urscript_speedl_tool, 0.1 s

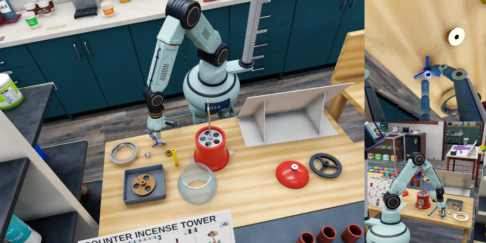R -223 913 812, -9 99 -7, -78 -11 -62, 95, tips 0 -119 121, 21 12 146, -21 12 146. Base. Camera 939, -8 70 71, 99 12 0

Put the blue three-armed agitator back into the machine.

speedl(in_tool([-0.003, -0.003, 0.015, 0.00, 0.00, 0.00]), a=5)
rq_move(85)
set_thumb([0.000, 0.000, 0.000])
set_index([0.000, 0.000, 0.000])
set_middle([0.000, 0.000, 0.000])
set_base([0.000, 0.000, 0.00])
